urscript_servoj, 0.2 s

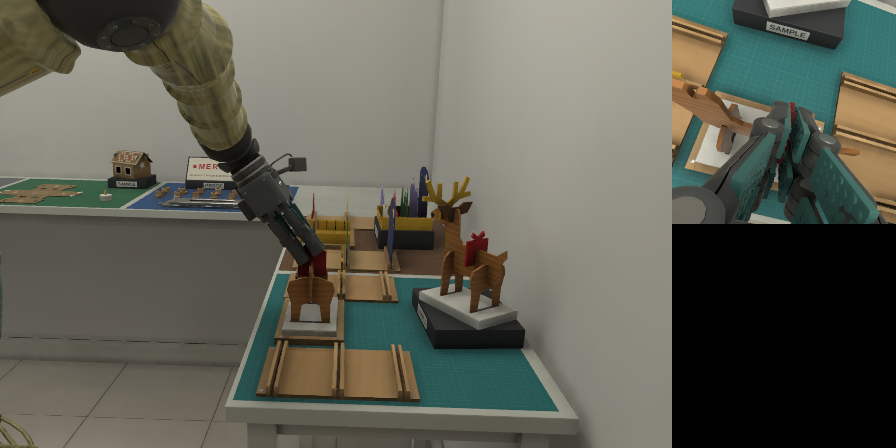R joints 116 0 74 111 73 75 107, 605 279 136, 58 9 -81, 15 -99 1, 4. Torso joints 535. Camera 803 -642 428, -16 95 -25, 99 17 3
servoj([2.0299, -0.0042, 1.2963, 1.9373, 1.2798, 1.3010, 1.8675])
rq_move(247)
set_torso([0.535])

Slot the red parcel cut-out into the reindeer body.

servoj([2.0247, -0.0065, 1.2902, 1.9381, 1.2714, 1.2980, 1.8733])
rq_move(255)
